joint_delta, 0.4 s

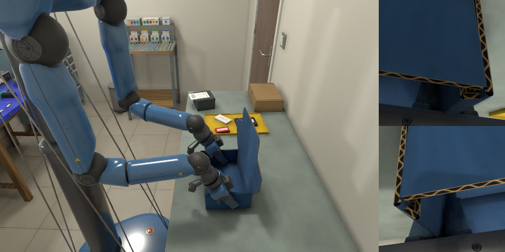R joints -13 -4 94 -4 -58 8, 521 -126 34, 54 6 -84, -11 99 0, 15. L joints -22 -5 94 -17 -62 33, 493 111 25, 52 6 -85, -13 99 0, 14. Torso joints 817. Base. Camera 440 -715 745, -9 83 -55, 100 8 -3

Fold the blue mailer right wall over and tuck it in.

R507511458504530494496 L499504471482532516498 T499
